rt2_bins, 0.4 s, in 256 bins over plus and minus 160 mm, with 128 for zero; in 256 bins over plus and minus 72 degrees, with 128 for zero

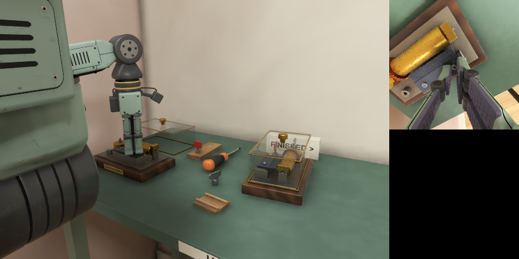R 617 203 897, 0 0 -100, -67 -74 0, 8. Base. Camera 80 -282 1143, 84 47 -28, 48 -88 -3

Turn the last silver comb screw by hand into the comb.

0 132 129 128 128 128 37 244 128 128 128
